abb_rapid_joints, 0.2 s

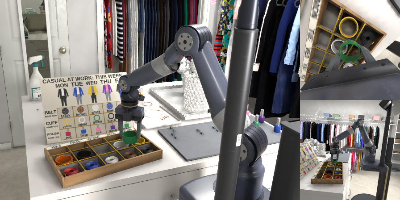R joints -29 40 81 -1 59 65, 486 230 1008, 0 -1 -100, -59 -80 1, 65. Torso joints 580. Base. Camera -624 626 1592, 86 -37 -34, -39 -92 3
MoveAbsJ [-28.6,40.4,80.9,-0.5,59.2,65.3], vmax, fine, tool0;
g_MoveTo 64.7;
Set_torso [579.9];
Set_base [0.0,0.0,0.0];

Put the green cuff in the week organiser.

MoveAbsJ [-33.2,44.9,72.9,-0.2,62.5,69.7], vmax, fine, tool0;
g_MoveTo 55.3;
Set_base [0.0,-0.1,0.0];
